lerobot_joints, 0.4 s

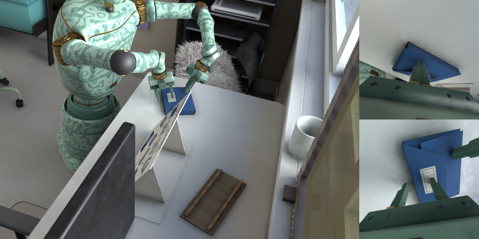R joints 125 11 -115 117 99 -68 -1, 454 19 38, 19 16 -97, 76 60 25, 55. L joints 113 42 -109 99 143 -74 124, 508 125 39, -26 -44 -86, 86 -51 0, 0. Torso joints 151. Base. Camera 1115 -1160 1065, -33 68 -65, 86 50 9
{"right_j1.pos": 125.0, "right_j2.pos": 11.0, "right_j3.pos": -114.7, "right_j4.pos": 117.0, "right_j5.pos": 99.1, "right_j6.pos": -67.8, "right_j7.pos": -1.4, "right_grip.pos": 50, "left_j1.pos": 113.2, "left_j2.pos": 42.2, "left_j3.pos": -108.9, "left_j4.pos": 98.9, "left_j5.pos": 142.9, "left_j6.pos": -74.3, "left_j7.pos": 124.5, "left_grip.pos": 0, "t1.pos": 151.3, "forward.pos": 0.0, "left.pos": 0.0, "turn_left.pos": 0.0}

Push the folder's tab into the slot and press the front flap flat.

{"right_j1.pos": 124.8, "right_j2.pos": 9.9, "right_j3.pos": -114.6, "right_j4.pos": 114.5, "right_j5.pos": 103.6, "right_j6.pos": -68.7, "right_j7.pos": -4.4, "right_grip.pos": 50, "left_j1.pos": 112.9, "left_j2.pos": 42.0, "left_j3.pos": -109.0, "left_j4.pos": 98.7, "left_j5.pos": 142.6, "left_j6.pos": -74.1, "left_j7.pos": 124.3, "left_grip.pos": 0, "t1.pos": 151.1, "forward.pos": -0.1, "left.pos": 0.1, "turn_left.pos": 0.0}
